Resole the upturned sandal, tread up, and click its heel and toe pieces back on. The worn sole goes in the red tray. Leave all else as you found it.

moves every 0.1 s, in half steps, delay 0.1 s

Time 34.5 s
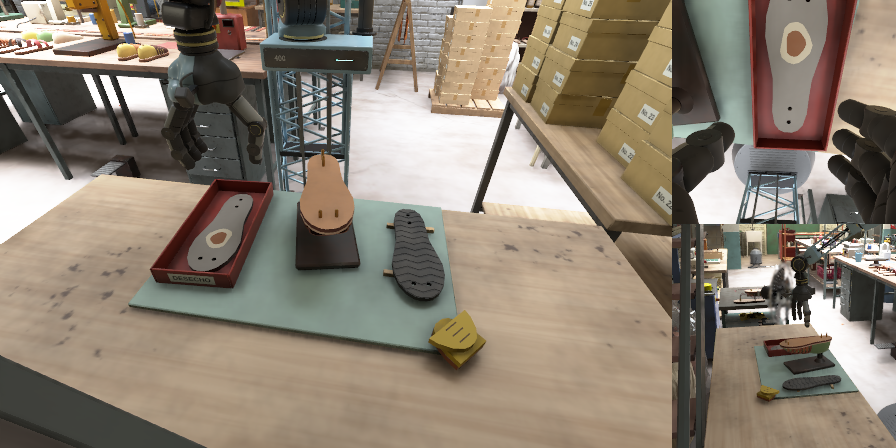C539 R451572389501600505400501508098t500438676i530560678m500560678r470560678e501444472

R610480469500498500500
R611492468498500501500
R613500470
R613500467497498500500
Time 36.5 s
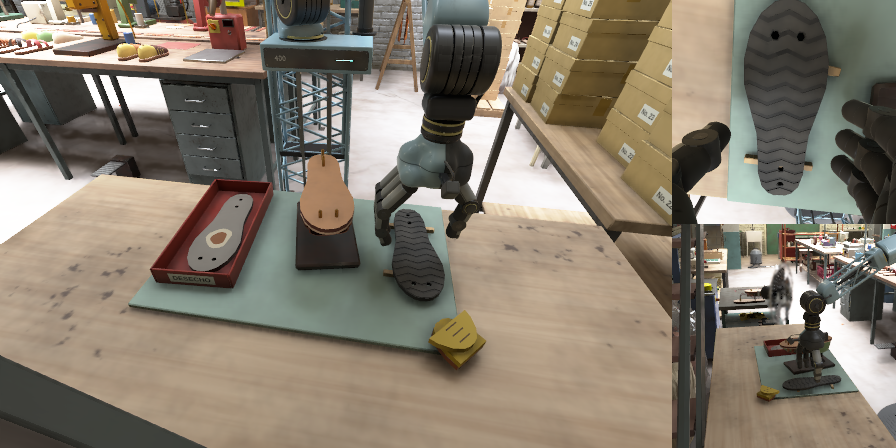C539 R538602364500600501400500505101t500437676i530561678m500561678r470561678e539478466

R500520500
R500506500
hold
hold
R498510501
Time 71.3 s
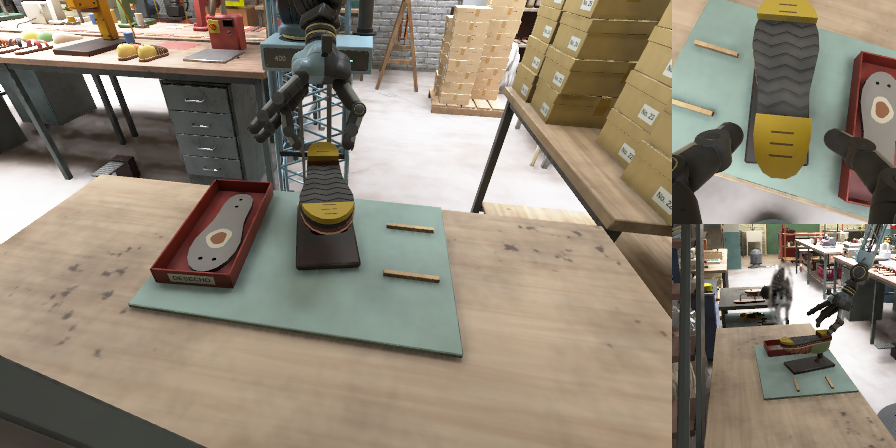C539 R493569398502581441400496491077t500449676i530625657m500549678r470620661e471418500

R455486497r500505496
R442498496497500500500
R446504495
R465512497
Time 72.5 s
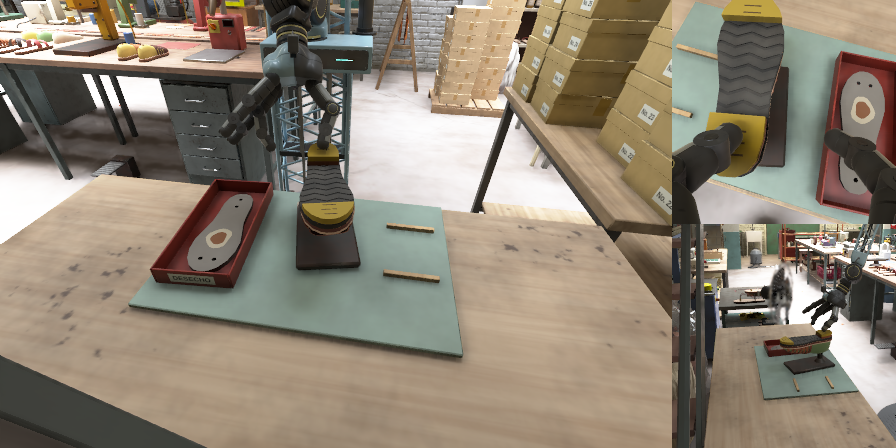C539 R481572397506579439400501491078t500448675i530625657m500549678r470625657e453421497

hold
Rt500500502
hold
R501534502t500501503
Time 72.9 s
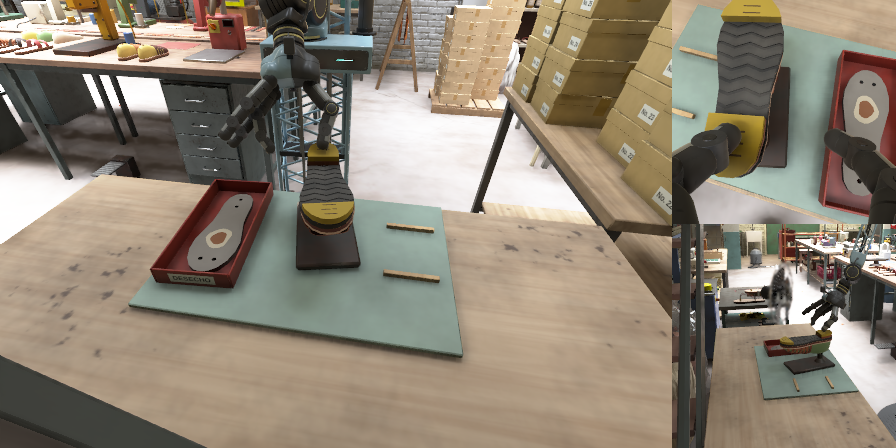C539 R480572397508579439400503491079t500447674i530625657m500549678r470625657e451422497

R501518502
R503502500
R504486499t500502502
R510476500t500502501m500498500
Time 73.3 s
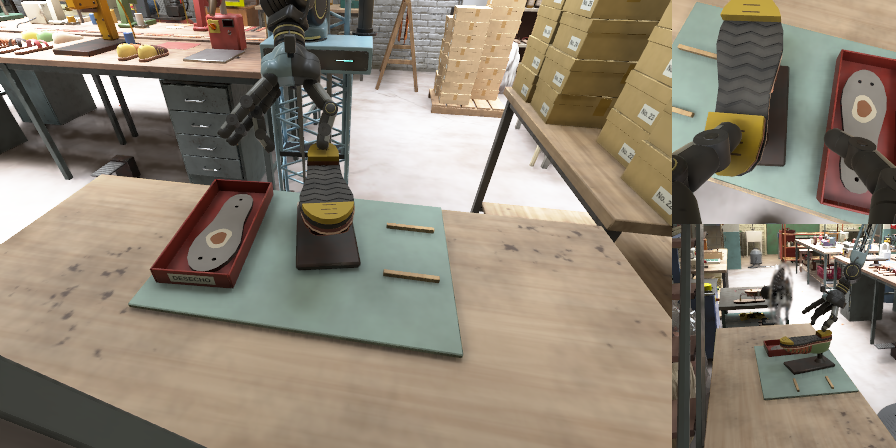C539 R480571397505580440400500491078t500448677i530625657m500549678r470625657e456420499

R528476504t500499499m500499500
R546486508t500502499i500498501m500495500r500498502
R558500507t500500499i500501500m500499500r500499500
R556508505t500503499m500499500e541502491
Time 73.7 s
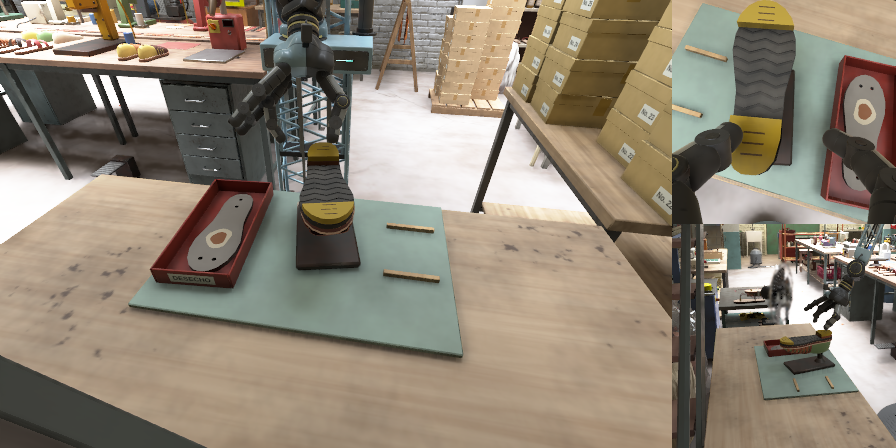C539 R490568398503580440400497491074t500449676i530624657m500547678r470623659e467417502

R538522504t500504499i500500501m500495499e516512478
R517534502t500501500i500500501m500499500r500503497e493518468
R503538500t500501500m500501500r500503497e482522463
R498534501r500503497e482520466
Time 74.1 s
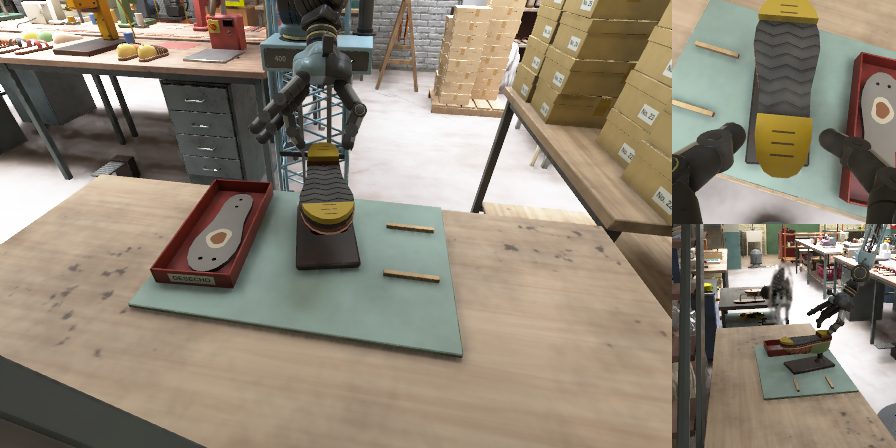C539 R493573399502580440400496491071t500451676i530624657m500545678r470619662e468420496

R501520502i500501499e487514480
Rr500506495e494506492
Rr500507494
R500500500t500502500i500502498m500498500
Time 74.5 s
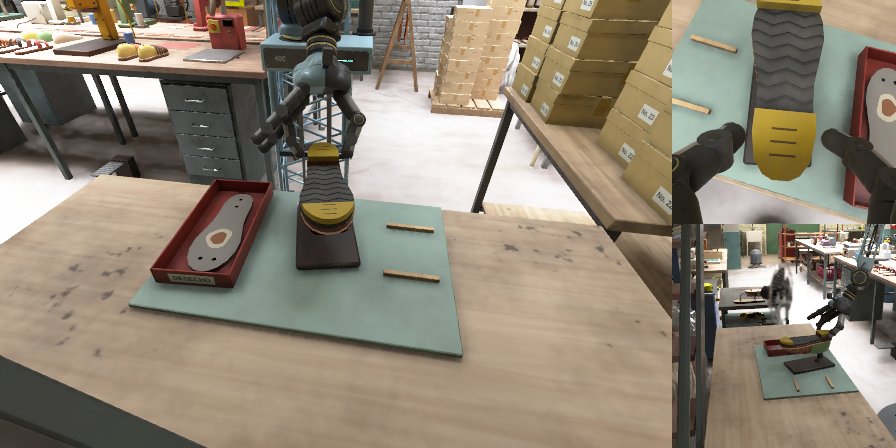C539 R493576399502580440400496491072t500451676i530623659m500547678r470621660e467422494

Rt500505500m500495500
Rt500509500m500491500
Rt500511500m500489500
Rt500503500m500498500
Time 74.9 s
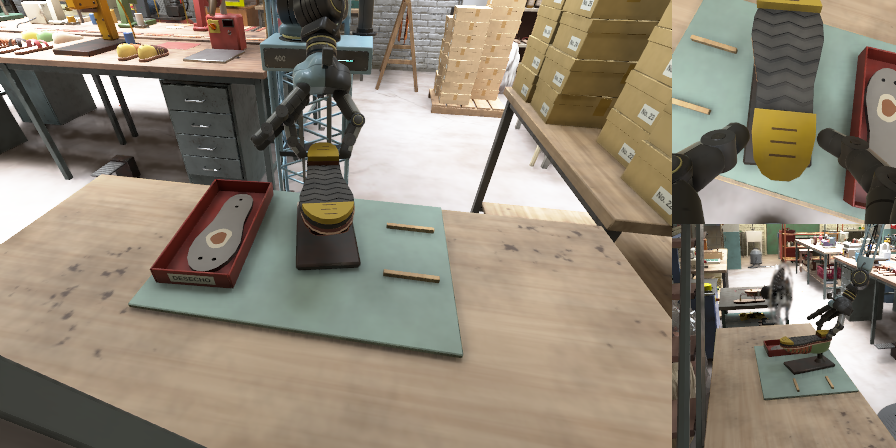C539 R493576399502580440400496491058t500458676i530622659m500539678r470624657e467422494

Rt500503499i500501499m500495499r500499501
Rt500505499i500498502m500490498r500496504
Rt500508498i500494505m500486497r500491507
Ri500491507r500491507
R500498500t500509498i500491507m500486497r500492506
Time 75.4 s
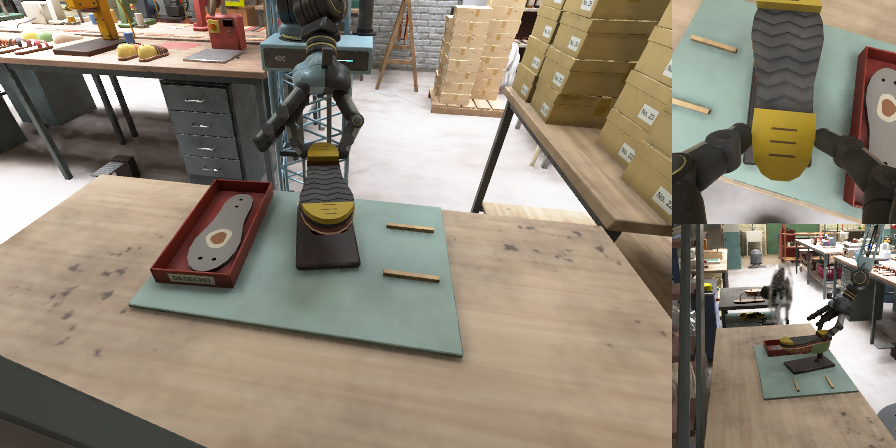C539 R493576399502580440400496491054t500460675i530613666m500537678r470616664e467422494

R500496500i500494504r500492506
Rt500509499i500497502r500492505
Rr500492505
Ri500496502r500492505
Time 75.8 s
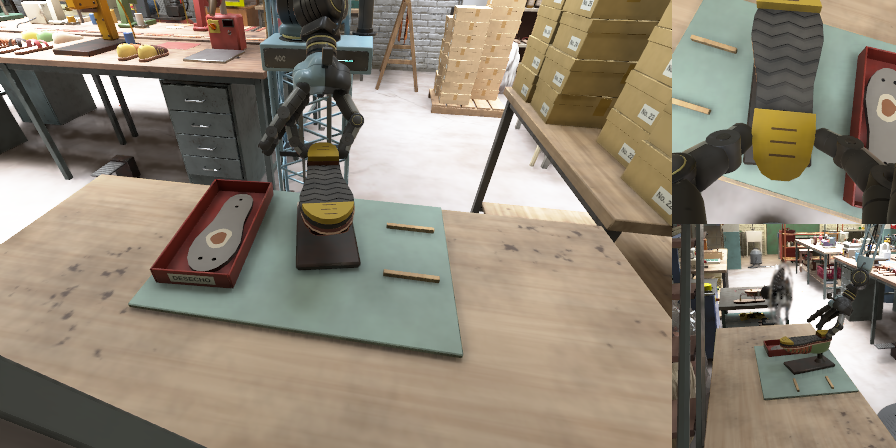C539 R493576399502580440400496491054t500460676i530609669m500537678r470607670e467422494

Rr500492505
Rt500507499i500498501m500490498r500495503
Rt500502500i500502499m500496500r500501499
Rt500499500i500504498m500501500r500505497
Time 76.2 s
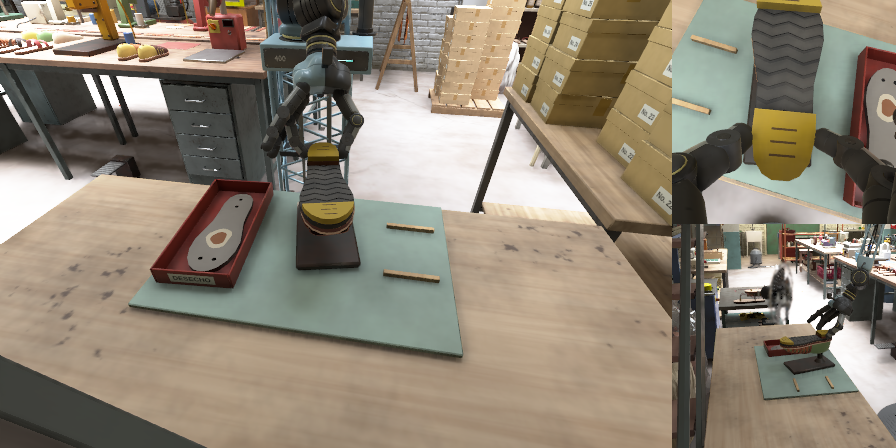C539 R493576399502580440400496491055t500460676i530606671m500538678r470601674e467422494

hold
Rt500499500m500501500
Rt500499500
Rt500497500m500503500
Rt500493500i500505497m500507500r500507496
Rt500490500i500508494m500510500r500512491
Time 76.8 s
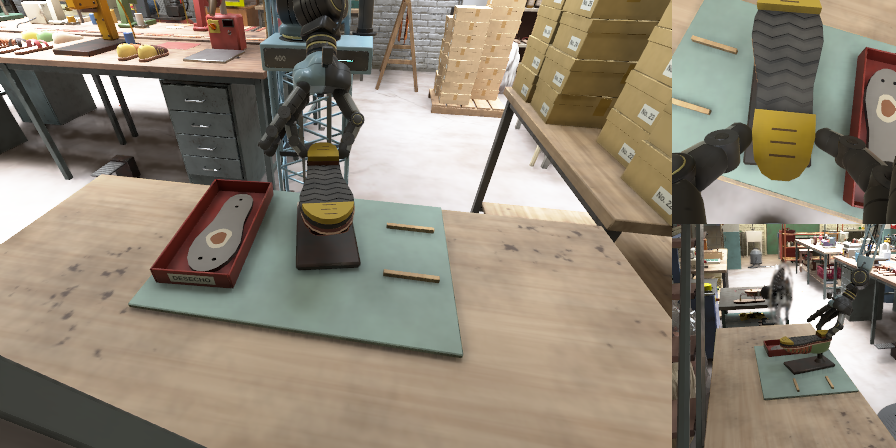C539 R493576398502580440400496491062t500456676i530610669m500542678r470608670e467422494

Rt500492500r500512491
Ri500505496r500510492
Ri500505496r500511491
Ri500505496r500508493
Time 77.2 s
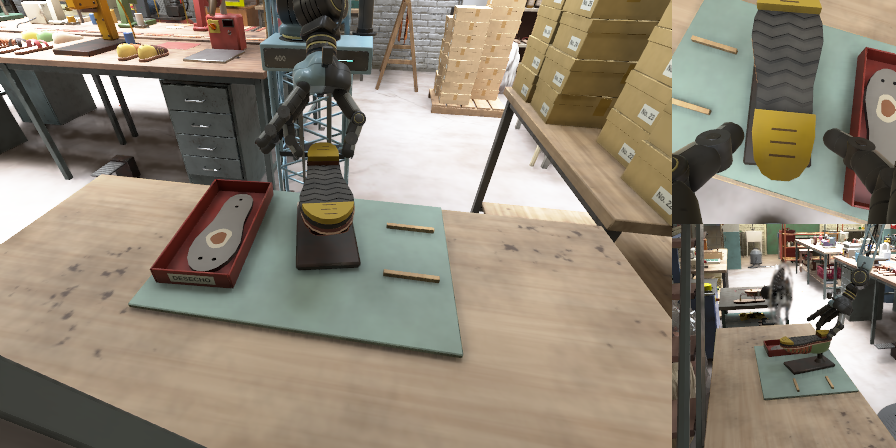C539 R493576399502580440400496491077t500449676i530615665m500549678r470617663e467422494

Ri500505496r500505496
Ri500505496
Ri500505496
Ri500505495r500501499
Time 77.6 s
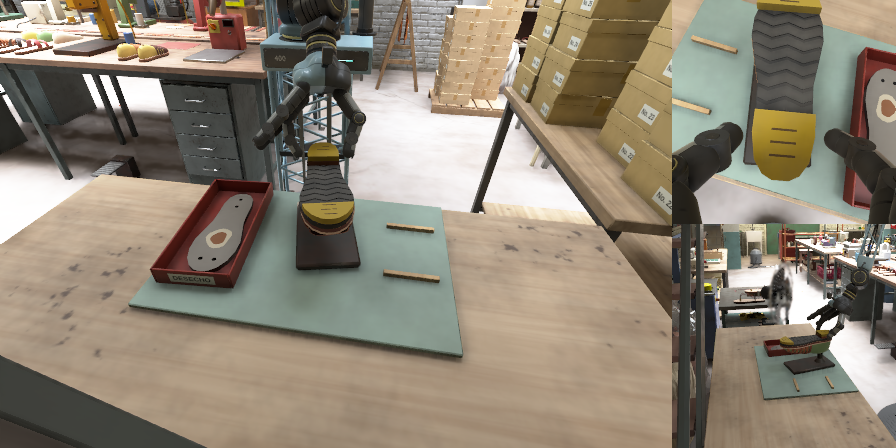C539 R493576399502580440400496491078t500448676i530620661m500549678r470624658e467422494

R500498500t500498500m500502500
R500490500t500495500m500505500
R501478502t500491500m500508500
R499456506497502500500t500489500m500511500
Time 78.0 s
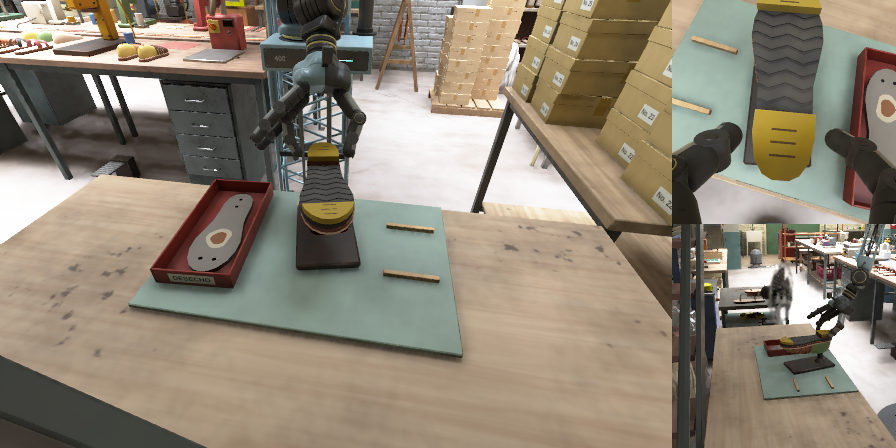C539 R493575398502580440400496491083t500446676i530624657m500552678r470623658e468420496

R497438510494502499500t500490500m500510500
R497422520487500500500
R497416530483500498500
R496422531480500497500
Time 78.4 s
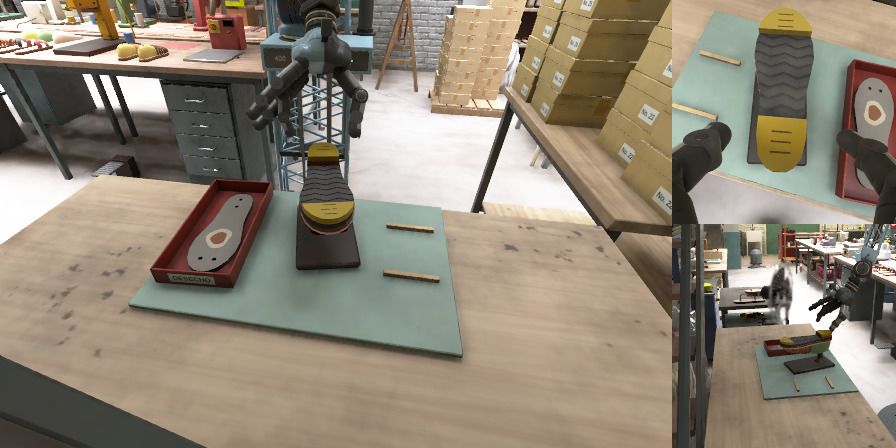C539 R493559402502575434400496492104t500436676i530625657m500563678r470623658e468413510

R497436525483500498500
R498458517489500498500
R500474510494500499500
R500486503497500500500
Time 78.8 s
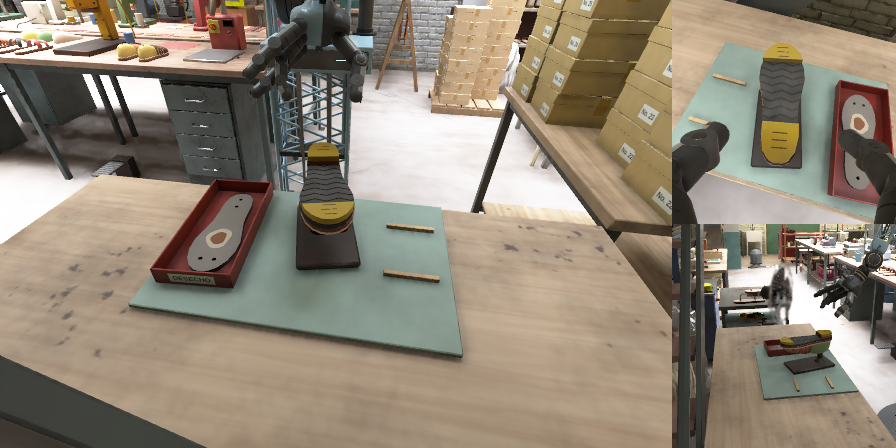C539 R493549406503569428400497493105t500435676i530625657m500563678r470623658e467409521

hold
hold
hold
hold
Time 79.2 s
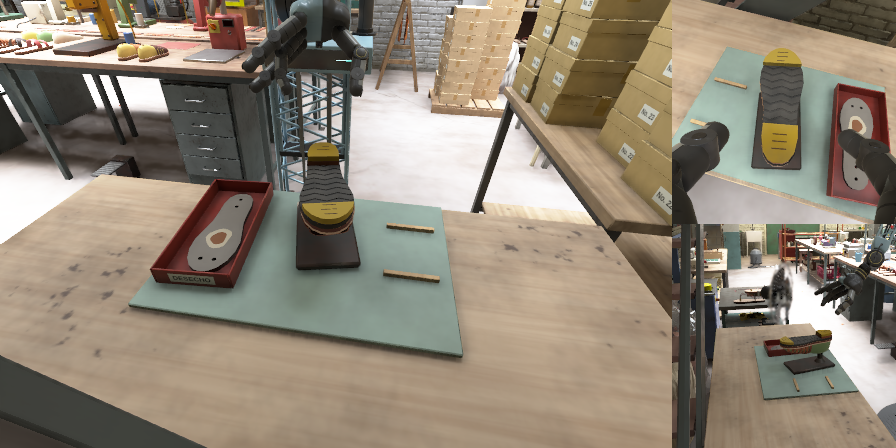C539 R493548406503569427400497493105t500435676i530625657m500563678r470623658e467409522

hold
hold
hold
hold
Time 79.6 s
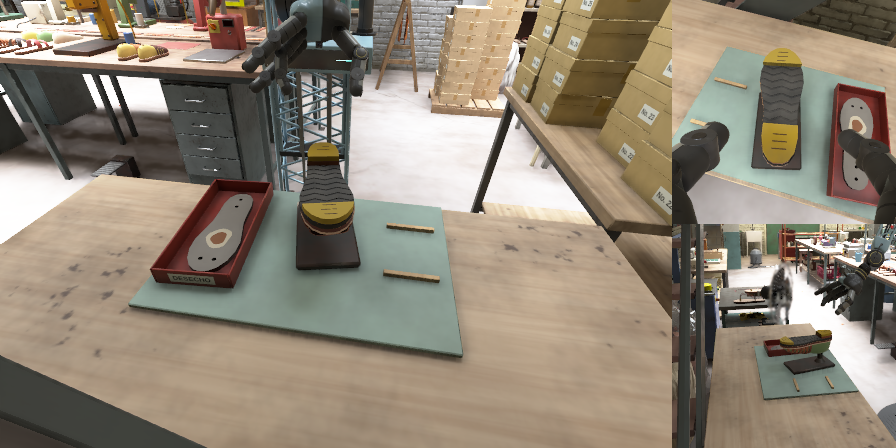C539 R493548406503569427400497493105t500435676i530625657m500563678r470623658e467409522

hold
hold
hold
hold
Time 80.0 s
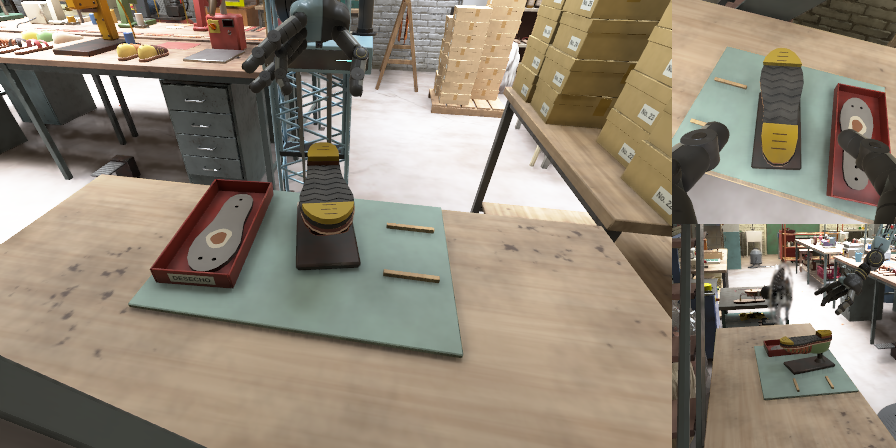C539 R493548406503569427400497493105t500435676i530625657m500563678r470623658e467409522

done
